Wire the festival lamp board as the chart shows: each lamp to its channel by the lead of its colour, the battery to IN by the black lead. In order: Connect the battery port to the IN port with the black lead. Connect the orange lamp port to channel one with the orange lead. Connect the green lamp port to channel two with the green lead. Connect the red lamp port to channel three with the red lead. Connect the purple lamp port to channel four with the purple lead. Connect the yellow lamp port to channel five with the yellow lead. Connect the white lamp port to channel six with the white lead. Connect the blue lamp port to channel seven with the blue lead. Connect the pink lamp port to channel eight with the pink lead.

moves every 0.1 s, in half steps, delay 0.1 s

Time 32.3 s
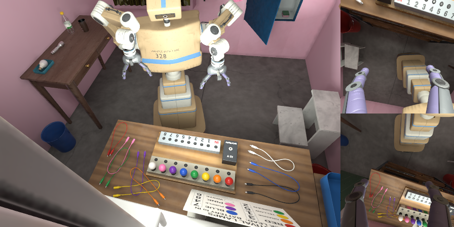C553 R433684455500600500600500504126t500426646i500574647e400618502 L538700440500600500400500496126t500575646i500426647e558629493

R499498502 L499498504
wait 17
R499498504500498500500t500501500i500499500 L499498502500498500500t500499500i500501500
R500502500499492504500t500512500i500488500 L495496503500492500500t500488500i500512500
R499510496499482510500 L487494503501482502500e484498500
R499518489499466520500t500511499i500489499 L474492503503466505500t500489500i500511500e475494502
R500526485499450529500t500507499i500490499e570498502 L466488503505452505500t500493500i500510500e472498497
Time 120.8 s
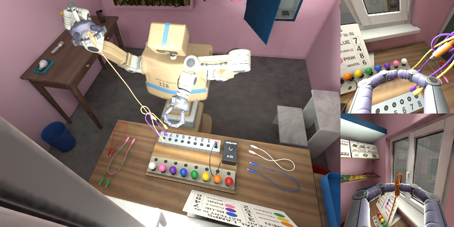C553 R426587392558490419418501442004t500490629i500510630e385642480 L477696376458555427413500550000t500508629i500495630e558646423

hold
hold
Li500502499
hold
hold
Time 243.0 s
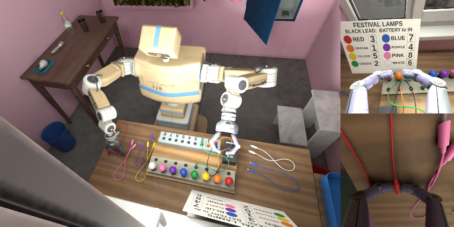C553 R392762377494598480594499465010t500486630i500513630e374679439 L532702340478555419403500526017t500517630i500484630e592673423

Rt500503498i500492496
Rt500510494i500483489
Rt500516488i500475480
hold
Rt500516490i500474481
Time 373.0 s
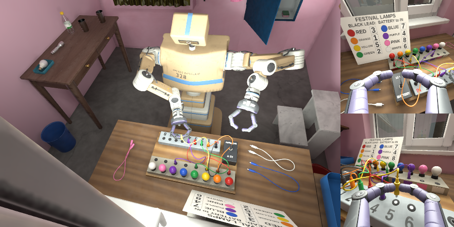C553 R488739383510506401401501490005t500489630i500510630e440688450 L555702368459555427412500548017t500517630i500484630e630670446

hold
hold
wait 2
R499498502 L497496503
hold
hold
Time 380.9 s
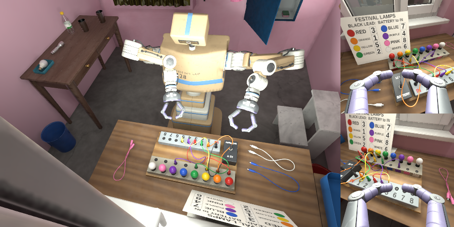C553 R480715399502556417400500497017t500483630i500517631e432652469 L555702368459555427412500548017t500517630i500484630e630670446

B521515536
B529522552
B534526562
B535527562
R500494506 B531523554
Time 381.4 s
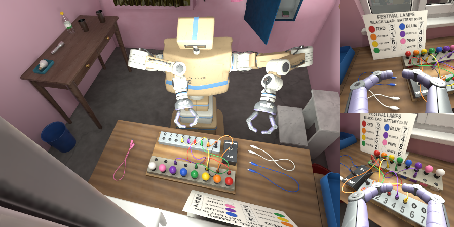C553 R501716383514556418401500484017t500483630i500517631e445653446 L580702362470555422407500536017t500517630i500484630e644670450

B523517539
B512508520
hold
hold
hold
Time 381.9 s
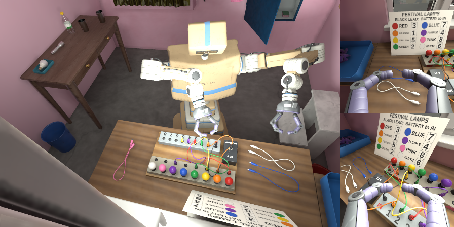C553 R521715372523555420404500472017t500483630i500517631e458652428 L602701361479554419403500525017t500517630i500484630e655670454

hold
hold
hold
hold
L495504505506494502500
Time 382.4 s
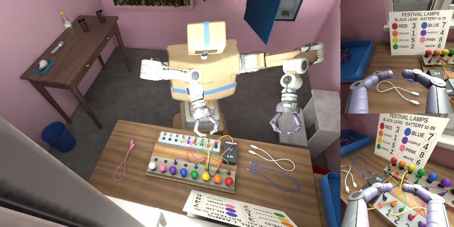C553 R521715372523556420404500473017t500483630i500517631e458652428 L602702360479555419403499525017t500517630i500484630e655670454

L492514508515486506500
L484528512528474512500
L477542517539462517500
L473552522549454519500
L473558524553450520500
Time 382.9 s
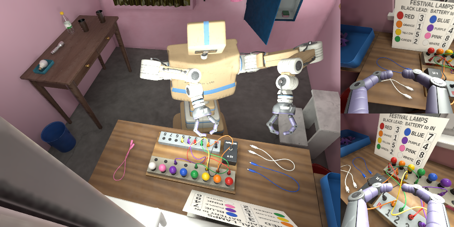C553 R521715372523556420404500473017t500483630i500517631e458652428 L599708362487567427401489508017t500517630i500484630e648664449

L473560524556448521500e421470446
L473560522556448523500e421476448
L473560522554448523500e424488451
L473560522554448523500e431504448
L475562522554450521500e436522444
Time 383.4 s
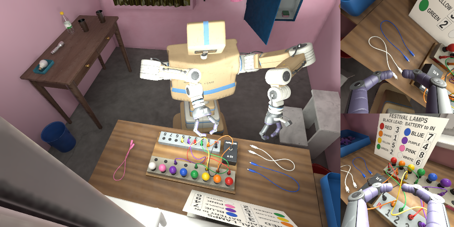C553 R521715372523556420404500473017t500483630i500517631e458652428 L593727369497594467415480451017t500517630i500484630e627658434

L476560520552450522500e442530445
L478564519548454521500e449538449
L483562518543460518500
L488556513530474512500
L491552510519482507500
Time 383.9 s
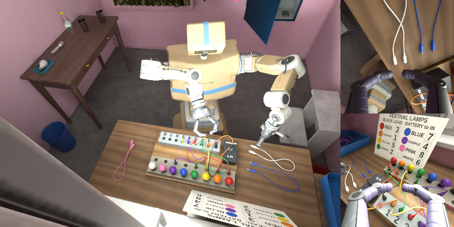C553 R521715372523556420404500473017t500483630i500517631e458652428 L588742374486599503442495419017t500517630i500484630e617665424

L496540507507492504500
L497524503
L499508502
hold
L499498504
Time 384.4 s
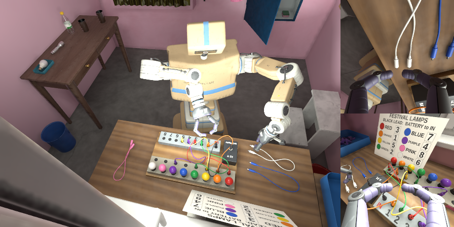C553 R521715372523556420404500473017t500483630i500517631e458652428 L587751375482598510449500414017t500517630i500484630e617671420

hold
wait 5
L499514504500498500500
L498534506500496500500
L500544508
L503542511500498500500
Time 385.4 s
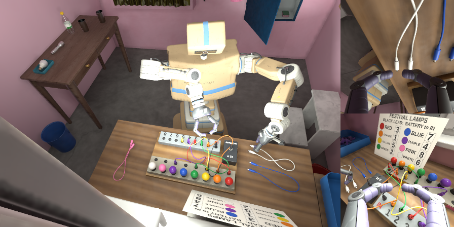C553 R521715372523556420404500473017t500483630i500517631e458652428 L587756376482598510450500413017t500517630i500484630e620675420

L506528516
L504514516
L503508513
L501508511
L502506507
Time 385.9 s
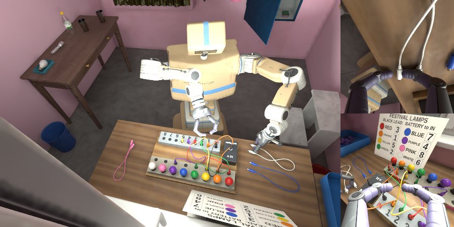C553 R521715372523555420404500473017t500483630i500517631e458652428 L588761378482598510451500413017t500517630i500484630e624677420

hold
hold
hold
Lt500495501i500504501
hold
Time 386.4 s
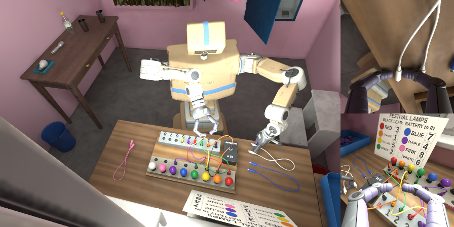C553 R521715372523556420404500473017t500483630i500517631e458652428 L588762379482598510451500413015t500516630i500484630e624678420

Li500504500
Lt500497500i500505500
Lt500498498i500506497
Lt500491494i500516490
Lt500485489i500524482
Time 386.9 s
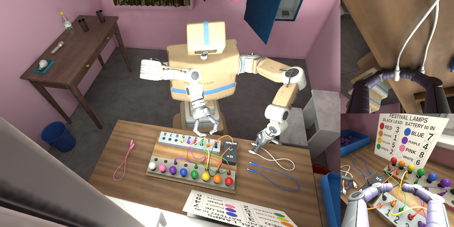C553 R521715372523556420404500473017t500483630i500517631e458652428 L588762379482598510451500413007t500512630i500488630e624678420

Lt500484488i500525481
Lt500485490i500524483
Lt500488494i500520488
Lt500492496i500515492
Lt500494497i500513493
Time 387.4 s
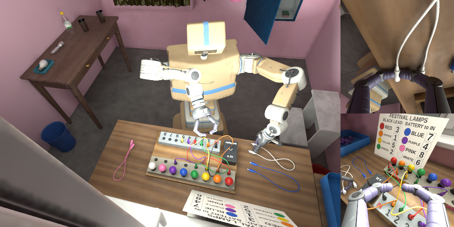C553 R521715372523556420404500473017t500483630i500517631e458652428 L588762379482598510451500413005t500511628i500489630e624678420

hold
Rt500505500i500495500 L497496503
L498488501
Ri500495500 L498468501
Rt500503501i500495500 L499442502
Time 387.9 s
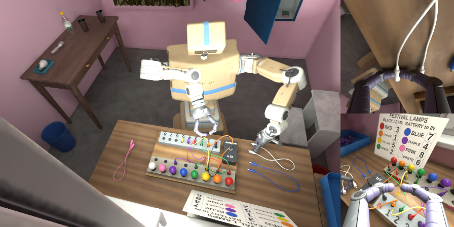C553 R521715372523556420404500473008t500487630i500512631e458652428 L588760379482598510451500413005t500511629i500489630e624676421

Rt500503501i500495500 L497414497497502497500
Rt500503500i500495500 L492392490493506496500
Rt500504500i500495500 L484380473486514492500t500491495i500516490e431424519
Rt500504500i500496500 L477382453475522485500t500489494i500518488e412426520
R499492498t500504500 L474388435464530478500
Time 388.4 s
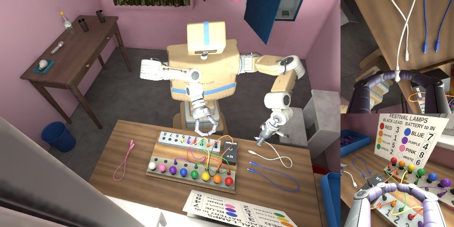C553 R521715372523556420404500473000t500492630i500506631e458652428 L586734372488599501443494418005t500511629i500489630e612660426

R498482491t500501499i500496498 L469388423455536474500
R499468481t500502498i500495497 L471394424450536470500t500488492i500521485
R500450469498500499500 L472392426446536469500t500486491i500523483
R501446465 L475386431442536468500t500484489i500525480e466474526
R500452471498502499500 L477378438438536467500i500526479e485476525
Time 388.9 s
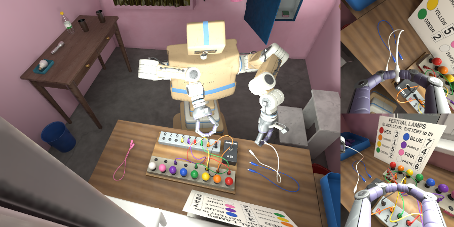C553 R521707365523555420404500473000t500492630i500505631e456651429 L580706352506591460418482446004t500510629i500489630e595649433

R500470484 L482378450440532467500e507476527
R502484494498500499500 L488372461438532467500e523474529
R500494500 L490368475440530467500e535476532
Rt500501499 L489366487442530470500e543480532
Ri500497498 L486364498445530473500e545480533
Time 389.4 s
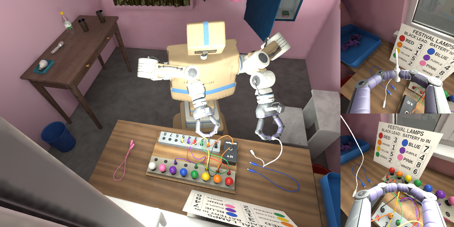C553 R521703363523555419404500473000t500492630i500505631e455651430 L576673341510557418403489480004t500510629i500490630e601643441

L481364509449528474500e545488525
L471368517456526478500e538496514
L460374518463526484500e523500506
L441384517468526487500e501500502
L421394516473524493500
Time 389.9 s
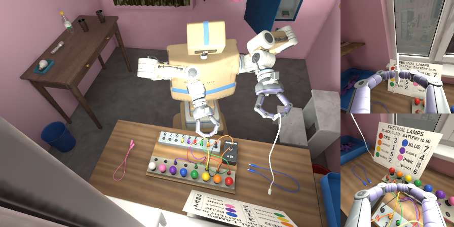C553 R521703363522555419404500473000t500492630i500505631e455651430 L567639344496523403400503505004t500510629i500490630e608640446

L400412510478522496500
Rt500501499 L383428504483520502500
L381450497488518507500
L384464492491516510500
L403476491494512509500
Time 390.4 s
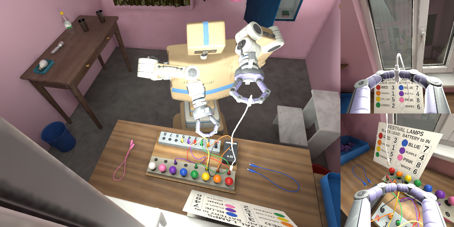C553 R521703363522555419404500473000t500492630i500505630e455651430 L542623345480511403402504520004t500510629i500490630e594639446

L431486496496508507500
L463492498
L487496501t500485490i500524481
Rt500508495i500488492 Lt500489493i500520486
Rt500515489i500478482 Lt500492495i500515490
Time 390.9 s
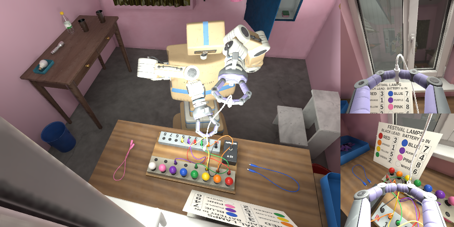C553 R521703363523555419404500473000t500492630i500504630e455651430 L529621343475508403403500525004t500510629i500490630e580643444

Rt500518486i500474477 Lt500494497i500513492
Rt500515488i500477480
Rt500511492i500482486
R501498502t500507495i500488491
R504498501t500502497i500494495 L503498503
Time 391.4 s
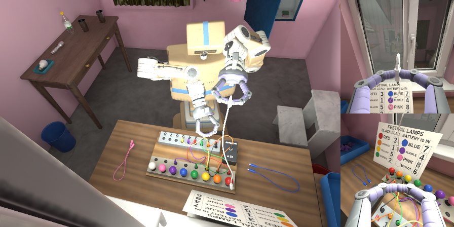C553 R521703363523555419404500473000t500493629i500504629e455651430 L529621343475508403403500525005t500511629i500490630e580643444

Rt500498500i500500499
Rt500497500i500502500
hold
hold
Rt500508495i500489492
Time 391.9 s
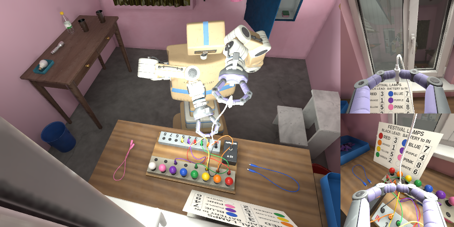C553 R522703363523555419404500473000t500490629i500506629e456651430 L530621343475508403403500525005t500511629i500490630e581643444

Rt500515490i500479484
Rt500517488i500476480
Rt500511492i500482486
Rt500507495i500487491
Rt500503497i500493495
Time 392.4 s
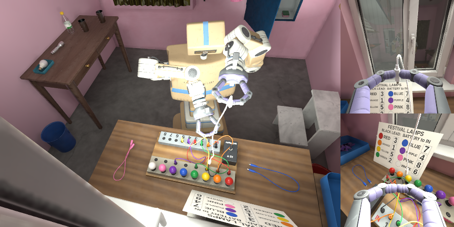C553 R522703363523555419404500473000t500493627i500504628e456651430 L530621343475508403403500525005t500511629i500490630e581643444

Rt500499500i500499499
Rt500496501i500503501
hold
Rt500498501
Rt500505498i500493496
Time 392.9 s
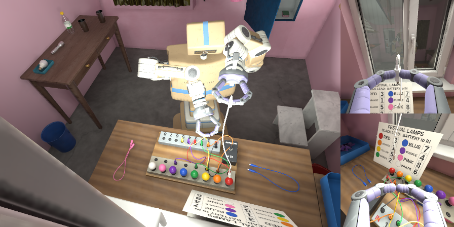C553 R522703363523555419404500473000t500489628i500506628e456651430 L530621343475508403403500525005t500511629i500490630e581643444

Rt500500501i500502502
Rt500501502i500502503
hold
Rt500502501i500500501
Rt500503500
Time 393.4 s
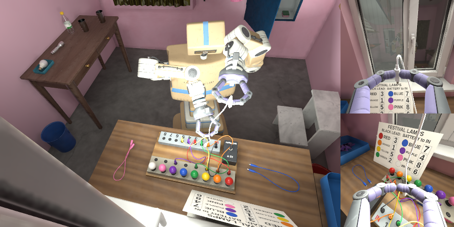C553 R522703363523555419404500473000t500491630i500507631e456651430 L530621343475508403403500525005t500511629i500490630e581643444

Rt500501499i500498498
Rt500507494i500487490
Rt500514489i500477482
Rt500515488i500477481
Rt500510492i500483487
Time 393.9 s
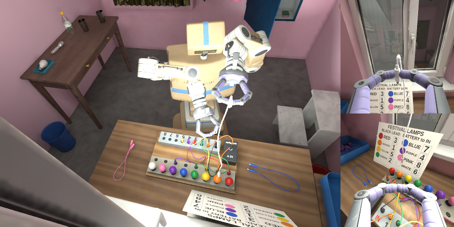C553 R522703363523555419404500473000t500493628i500504628e456651430 L530621343475508403403500525005t500511629i500490630e581643444

Rt500506496i500488492
Rt500502498i500494496
Rt500497501i500501500 B499499500
Rt500496501i500503501 B494493500
Ri500503501 B487485500
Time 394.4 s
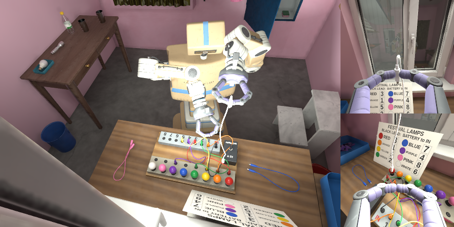C553 R521703363522555419404500473000t500490628i500505629e455651430 L529621343475508403403500525005t500511629i500490630e580643445

Rt500501499i500499499 L495496509498500499500 B480476500
Rt500509494i500487491 B474468500
Rt500516489i500478482 B468461500
Rt500498502i500503503 L498498501 B462455500
Rt500498504 B459452500
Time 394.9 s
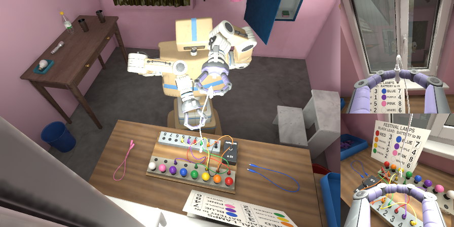C553 R504703377522555419404500473000t500492627i500504627e438651444 L512621358475507403403500525005t500511629i500490630e563642459

Rt500498503 B457449500
Rt500500501 B457448500
Rt500502500i500500501 B457449500
R499498502t500504496i500493494 B460452500
Rt500511491i500482486 B463457500
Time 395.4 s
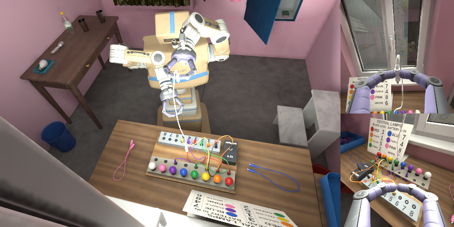C553 R478703399523555419404500473000t500492629i500506630e412651465 L486621379476507403403500525005t500511629i500490630e537642480

Rt500516487i500475478 B469463500
Rt500512491i500481485 B475471500
Rt500507495i500487491 B482478500
Rt500503498i500492495 B489487500
Rt500499500i500498499
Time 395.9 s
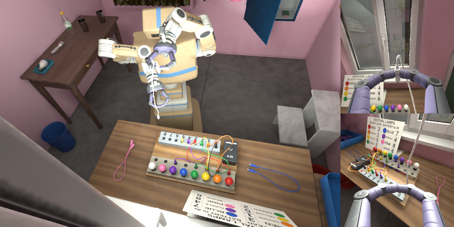C553 R464703410523555419404500473000t500493627i500504628e399651476 L472621390476507403403500524005t500511629i500490630e525643490

Rt500496502i500504502
Rt500496501
Ri500503501
Rt500505497i500492495
Rt500514492i500481486
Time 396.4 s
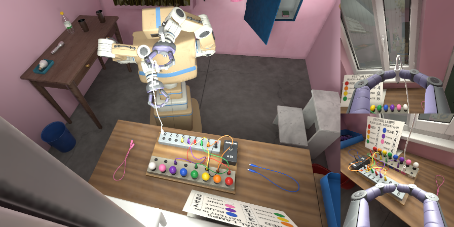C553 R464703410523555419404500473002t500488629i500507629e398651477 L472621391475507403403500525005t500511629i500490630e523642492

Rt500518488i500476480
Rt500513491i500481485
Rt500509494i500485489
Rt500504497i500490494
Rt500500499i500496497
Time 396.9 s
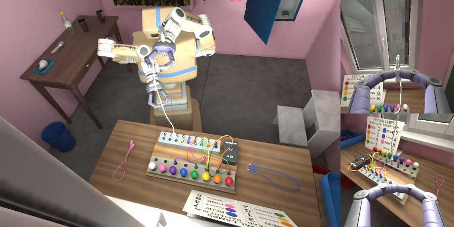C553 R464703410523555419404500473000t500493627i500504627e398651477 L472621390476507403403500525005t500511629i500490630e523642492

Rt500496501i500502501
Rt500496502i500505502
hold
Rt500503499i500497498
Rt500511493i500485489
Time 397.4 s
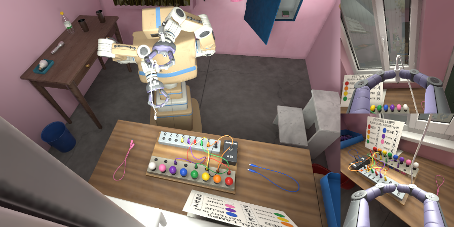C553 R464703410523555419404500473002t500489628i500507629e398651477 L472621390476507403403500525005t500511629i500490630e524642492

Rt500517487i500476480
Rt500514490i500479484
Rt500509494i500484489
Rt500506497i500489493
Rt500502499i500495497
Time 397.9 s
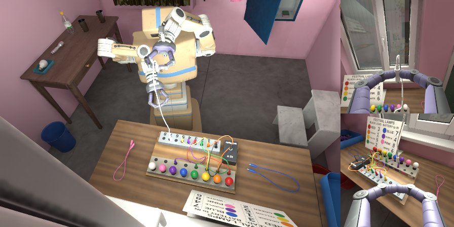C553 R464703410523555419404500473000t500493626i500504627e398651477 L472621390476507403403500525005t500511629i500490630e524642492

Rt500498501i500501500
Rt500495502i500505502
Ri500505502
Rt500499500i500501500
Rt500509494i500487491
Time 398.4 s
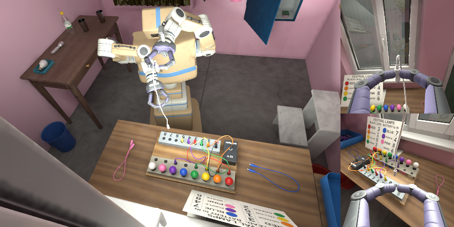C553 R464703410523555419404500473003t500488628i500508629e398651477 L472621390476507403403500525005t500511629i500490630e523642492

Rt500516489i500477482
Rt500515490i500479483
Rt500511494i500484488
Rt500507496i500488492
Rt500502499i500493496
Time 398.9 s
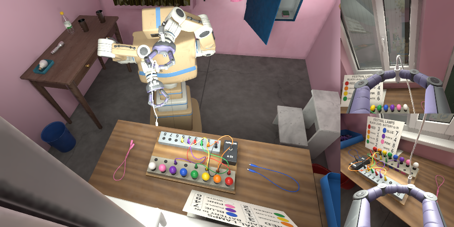C553 R464703410523555419404500473000t500493626i500504626e398651477 L472621390476507403403500525005t500511629i500490630e523642492

Rt500498501i500499500
Rt500495503i500505503
hold
Rt500499500i500502500
Rt500508495i500489492
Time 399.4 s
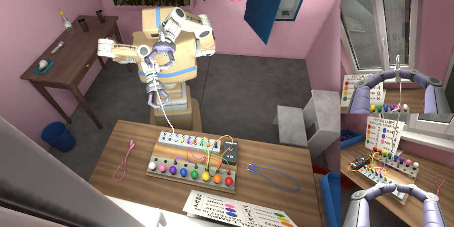C553 R464703410523555419404500473003t500488629i500508629e398651477 L472621390476507403403500525005t500511629i500490630e523642492

Rt500516489i500478483
Rt500516489i500478483
Rt500510493i500483488
Rt500506496i500488492
Rt500502499i500494496
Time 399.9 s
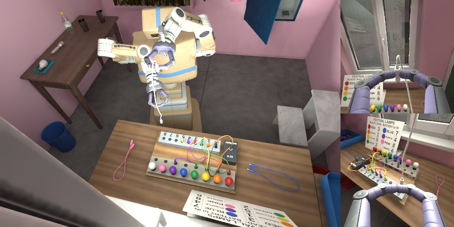C553 R464703410523555419404500473000t500493626i500504627e398651477 L472621390476507403403500525005t500511629i500490630e523642492

Rt500498501i500499500
Rt500495503i500505503
Rt500495502i500506503
Rt500499500i500502500
Rt500508495i500489492
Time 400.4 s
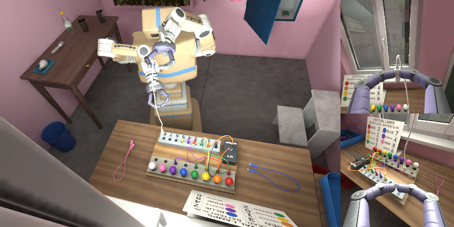C553 R464703410523555419404500473004t500488629i500508629e398651477 L472621390476507403403500525005t500511629i500490630e523642492

Rt500516489i500478482
Rt500516489i500478482
Rt500511493i500483488
Rt500507497i500488493
Rt500503499i500493496
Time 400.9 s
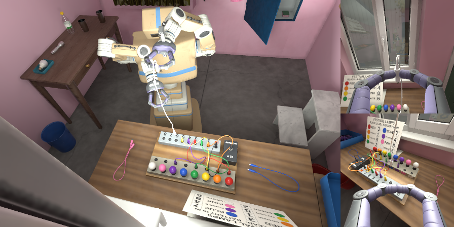C553 R464703410523555419404500473000t500493626i500504626e398651477 L472621390476507403403500525005t500511629i500490630e523642492

Rt500499501i500499500
Rt500495502i500505502
hold
Rt500497501i500504502
Rt500507496i500490494
